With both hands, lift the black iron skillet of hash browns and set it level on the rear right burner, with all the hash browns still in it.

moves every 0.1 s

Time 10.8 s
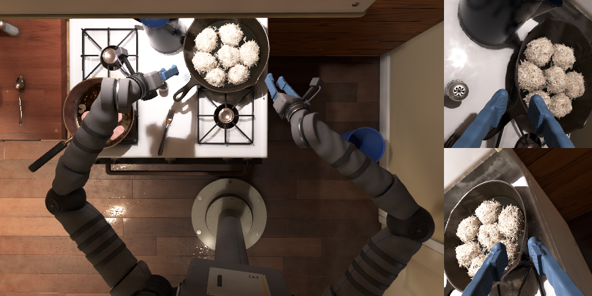C591 R542721302477569568590542488028e617669200 L458718308533583545590458512028e392685211

hold
hold
hold
hold
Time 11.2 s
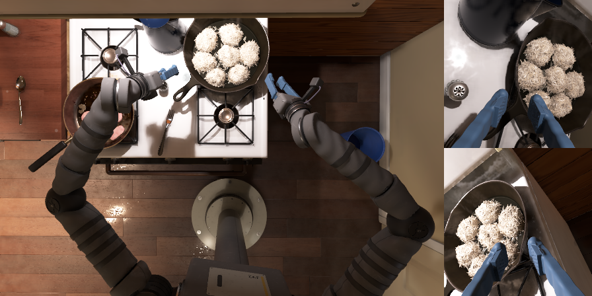C591 R542721302477569568590542488028e617669200 L458718308533583545590458512028e392685211

done
